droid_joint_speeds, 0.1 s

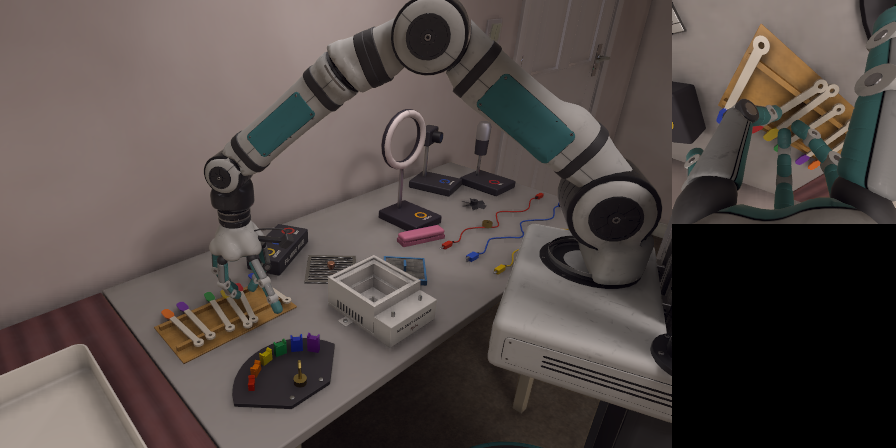R joints -13 44 86 0 49 -40, 652 134 53, 0 0 -100, 61 79 0, 19, tips 0 -18 146, 113 -36 129, 10 14 146, -10 14 146, -113 -36 129. Torso joints 608. Base. Camera 119 756 611, 41 -79 -46, -89 -46 0

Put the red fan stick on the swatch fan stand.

[0.02, 0.04, -0.01, 0.00, -0.03, -0.02, 0.88, 0.000, 0.000, 0.000, 0.000, 0.000, 0.000, 0.000, 0.000, 0.000, 0.000, 0.000, 0.000, 0.000, 0.000, 0.000, 0.000, 0.000, 0.000, 0.00]
